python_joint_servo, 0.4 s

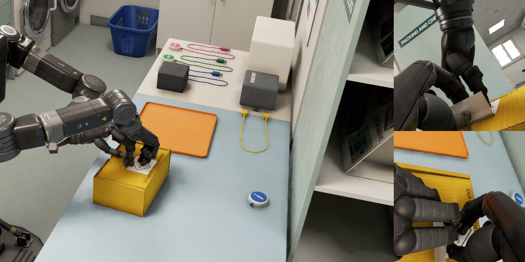R joints 104 29 -89 70 99 -68 -8, 613 -114 969, -8 -10 -99, 65 75 -13, 19, tips 15 30 124, 24 64 125, 6 63 125, -10 40 66, -21 39 60. L joints 74 4 -86 97 -29 -89 90, 579 -100 983, 86 -6 -50, -50 -5 -86, 13, tips 15 -32 124, 24 -60 125, 6 -60 126, -10 -41 65, -22 -39 59. Torso joints 222. Base. Camera 904 -1342 1853, -9 85 -52, 98 18 12
right.servo_j([1.816, 0.512, -1.549, 1.229, 1.723, -1.181, -0.146])
right.gripper.move(0.019)
right.move_thumb(0.015, 0.030, 0.124)
right.move_index(0.024, 0.064, 0.125)
right.move_middle(0.006, 0.063, 0.125)
right.move_ring(-0.010, 0.040, 0.066)
right.move_little(-0.021, 0.039, 0.060)
left.servo_j([1.285, 0.068, -1.500, 1.687, -0.510, -1.559, 1.569])
left.gripper.move(0.013)
left.move_thumb(0.015, -0.032, 0.124)
left.move_index(0.024, -0.060, 0.125)
left.move_middle(0.006, -0.060, 0.126)
left.move_ring(-0.010, -0.041, 0.065)
left.move_little(-0.022, -0.039, 0.059)
torso.move(0.222)
base.move(0.000, 0.000, 0.000)

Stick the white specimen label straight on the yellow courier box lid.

right.servo_j([1.812, 0.513, -1.553, 1.234, 1.722, -1.185, -0.144])
right.gripper.move(0.023)
right.move_index(0.025, 0.068, 0.127)
right.move_middle(0.006, 0.067, 0.126)
right.move_ring(-0.010, 0.040, 0.067)
left.servo_j([1.270, 0.075, -1.532, 1.782, -0.531, -1.649, 1.551])
left.gripper.move(0.002)
left.move_thumb(0.015, -0.038, 0.123)
left.move_index(0.023, -0.057, 0.125)
left.move_middle(0.006, -0.056, 0.124)
left.move_ring(-0.010, -0.041, 0.061)
left.move_little(-0.021, -0.039, 0.056)
